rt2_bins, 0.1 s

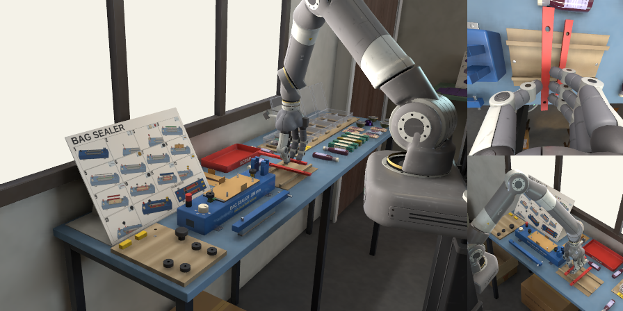R 419 -412 77, -2 -7 -100, -29 -95 7, 10, tips 0 -17 175, 30 16 178, 0 17 178, -30 17 178. Base. Camera 196 1032 595, 27 -90 -34, -96 -29 3

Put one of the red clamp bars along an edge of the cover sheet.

0 128 128 131 128 128 128 255 128 128 128 128 128 128 128 128 128 128 128 128 128 128 128
